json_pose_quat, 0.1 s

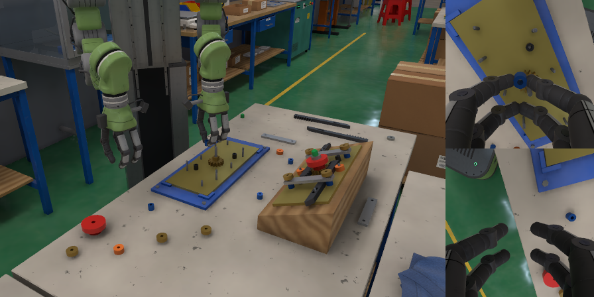R 480 -162 110, 0 0 -100, 88 48 0, 26, tips 18 -21 146, 18 21 147, -18 21 147, -18 -21 147. L 442 95 111, 0 0 -100, -98 -22 0, 9, tips 18 13 146, 18 -13 146, -18 -6 144, -18 6 144. Base. Camera 1419 -191 598, -85 27 -45, 31 95 0
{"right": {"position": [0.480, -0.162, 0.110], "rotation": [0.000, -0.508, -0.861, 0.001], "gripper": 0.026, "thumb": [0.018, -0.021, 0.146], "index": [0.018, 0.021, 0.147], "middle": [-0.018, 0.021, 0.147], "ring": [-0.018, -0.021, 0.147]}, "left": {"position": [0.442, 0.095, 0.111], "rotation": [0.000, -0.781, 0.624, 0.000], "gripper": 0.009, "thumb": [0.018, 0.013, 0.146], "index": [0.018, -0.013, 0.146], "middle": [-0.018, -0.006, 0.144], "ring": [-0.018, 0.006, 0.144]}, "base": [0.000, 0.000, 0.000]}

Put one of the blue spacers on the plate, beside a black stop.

{"right": {"position": [0.479, -0.161, 0.110], "rotation": [-0.001, -0.508, -0.861, 0.001]}, "left": {"position": [0.440, 0.095, 0.112], "rotation": [0.001, -0.781, 0.624, -0.001], "gripper": 0.001, "thumb": [0.018, 0.002, 0.141], "index": [0.018, 0.004, 0.139], "middle": [-0.018, 0.004, 0.139], "ring": [-0.018, -0.004, 0.139]}, "base": [0.005, -0.011, 0.118]}
